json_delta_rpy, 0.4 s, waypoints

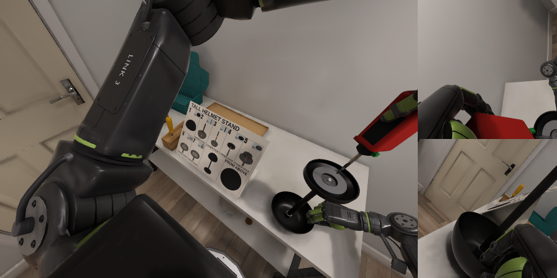R 454 -166 49, -8 36 -93, -19 91 37, 0, tips 14 41 124, 23 53 126, 8 54 125, -10 43 56, -22 42 51. L 440 -95 523, 23 21 -95, -67 74 0, 36, tips 15 -20 124, 24 -71 126, 5 -70 125, -10 -43 56, -22 -42 50. Base. Head 37 46. Camera 89 46 672, 55 42 -73, 60 -80 0

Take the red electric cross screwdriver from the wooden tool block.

{"right": {"position": {"x": -0.5, "y": -0.6, "z": 0.4}, "rotation": {"roll": 0.1, "pitch": -0.1, "yaw": 0.0}, "thumb": {"thumb_x": -1.1, "thumb_y": 30.1, "thumb_z": -15.1}, "index": {"index_x": -1.9, "index_y": -12.0, "index_z": -5.0}, "middle": {"middle_x": -3.7, "middle_y": -16.8, "middle_z": -10.0}, "ring": {"ring_x": -0.5, "ring_y": -0.4, "ring_z": -0.3}, "little": {"little_x": 0.4, "little_y": 0.0, "little_z": -0.1}}, "left": {"position": {"x": -2.7, "y": 0.6, "z": -5.9}, "rotation": {"roll": 0.2, "pitch": 0.2, "yaw": 0.4}, "grip": 0.22, "thumb": {"thumb_x": 1.8, "thumb_y": -34.0, "thumb_z": -11.0}, "index": {"index_x": -2.0, "index_y": 17.9, "index_z": -5.0}, "middle": {"middle_x": -0.6, "middle_y": 15.9, "middle_z": -6.0}, "ring": {"ring_x": -0.2, "ring_y": 0.1, "ring_z": 0.3}, "little": {"little_x": 0.4, "little_y": 0.0, "little_z": 0.0}}, "base": {"forward": 0.0, "left": -0.1, "turn_left": 0.0}}
